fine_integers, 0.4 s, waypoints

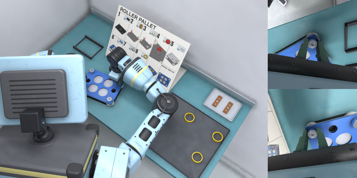R 562 -171 48, 0 0 -100, -95 32 0, 24. L 500 20 50, 0 0 -100, 87 50 0, 24. Base. Camera -142 -366 1231, 49 9 -87, 14 -99 -2
56176,-17121,4825,-18255,25566,48,2428,50034,1981,4991,15697,27150,-7,2428,0,0,0

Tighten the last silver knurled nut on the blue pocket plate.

56254,-17015,4830,-17973,25771,24,26,50051,1968,4999,16067,26922,11,27,4,-1,0
